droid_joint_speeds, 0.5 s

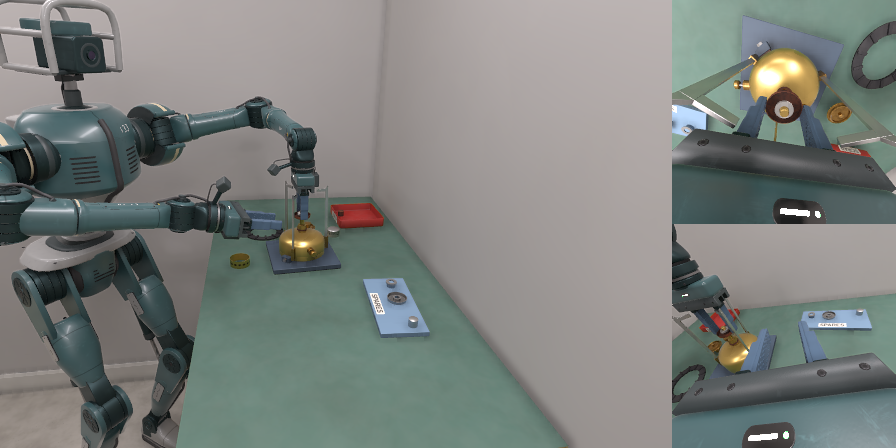R joints 89 25 -102 98 -4 -19 -85, 561 97 202, 58 79 -21, 81 -59 0, 40. L joints 108 53 -111 89 -79 84 -102, 503 314 144, 0 0 -100, -69 73 0, 48. Torso joints 408. Base. Camera 1127 -662 590, -43 82 -38, 88 48 4

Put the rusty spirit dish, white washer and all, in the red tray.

[0.00, 0.00, 0.00, 0.00, 0.00, 0.00, 0.00, 0.64, 0.13, 0.01, 0.08, -0.04, 0.07, 0.19, -0.03, 0.66, 0.000, 0.000, 0.000, 0.000]
